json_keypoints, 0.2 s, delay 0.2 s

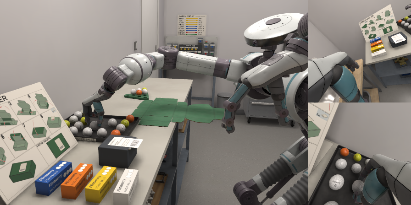R 928 -168 45, 0 0 -100, 79 -62 0, 21, tips 21 28 153, 22 86 154, 9 54 90. L 518 521 277, 0 0 -100, -100 0 0, 119, tips 21 14 152, 30 -130 154, 6 -130 154. Base. Camera 862 1070 494, -17 -95 -28, -98 18 1
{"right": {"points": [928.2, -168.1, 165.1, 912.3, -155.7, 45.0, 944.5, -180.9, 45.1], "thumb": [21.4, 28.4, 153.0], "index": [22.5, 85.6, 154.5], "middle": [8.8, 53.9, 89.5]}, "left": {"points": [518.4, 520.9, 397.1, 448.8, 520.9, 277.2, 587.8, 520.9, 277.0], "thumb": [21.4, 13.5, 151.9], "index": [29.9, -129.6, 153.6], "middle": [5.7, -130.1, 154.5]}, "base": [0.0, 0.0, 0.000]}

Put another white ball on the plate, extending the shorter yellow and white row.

{"right": {"points": [897.6, -222.5, 207.6, 887.2, -215.2, 87.6, 908.9, -229.3, 87.7], "thumb": [22.4, 39.3, 151.0], "index": [23.5, 75.7, 152.5], "middle": [8.9, 54.2, 83.0]}, "left": {"points": [517.7, 521.2, 397.5, 448.1, 521.1, 277.5, 587.1, 521.1, 277.4]}, "base": [0.0, -0.1, 0.000]}
